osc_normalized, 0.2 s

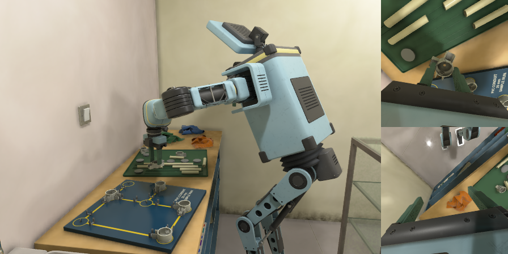R 318 -181 1006, 0 0 -100, 0 100 0, 110. L 386 453 813, -1 1 -100, -100 6 1, 42. Base. Camera -497 1261 1249, 62 -75 -23, -77 -64 -2

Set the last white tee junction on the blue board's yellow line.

[0.000, 0.000, 0.000, 0.000, 0.000, 0.000, -1.00, -0.153, 0.193, -0.001, 0.000, 0.006, -0.223, 0.44, 0.000, 0.000, 0.000]
